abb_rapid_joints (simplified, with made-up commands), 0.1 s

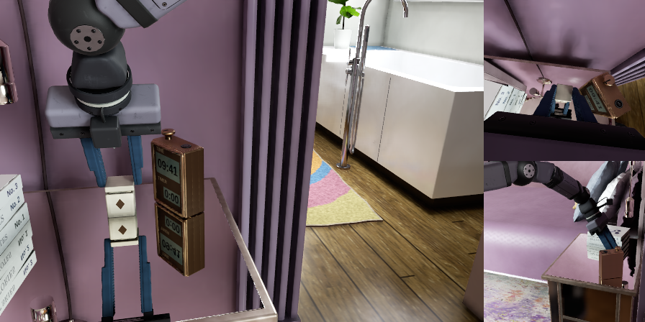R joints 10 77 44 -39 53 91, 649 -245 61, 9 -53 -85, -98 -18 1, 41. Torso joints 708. Camera 488 323 310, -4 -93 -37, -100 3 3
MoveAbsJ [10.2,77.1,44.4,-38.6,53.4,91.5], v10, fine, tool0;
g_MoveTo 40.8;
Set_torso [708.1];

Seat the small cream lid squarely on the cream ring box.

MoveAbsJ [10.2,77.7,44.1,-38.8,53.1,91.7], v40, fine, tool0;
g_MoveTo 36.9;
